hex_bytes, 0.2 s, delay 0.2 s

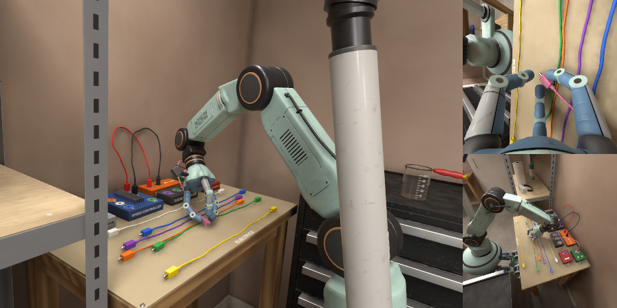R -43 327 797, 30 71 -64, -30 71 64, 23, tips 0 -20 146, 17 9 147, -17 9 147. Base. Camera 356, 1 19 98, 100 -8 0

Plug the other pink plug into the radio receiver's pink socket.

7FB8347F9800800800D6F800800800800800800800800800800800800
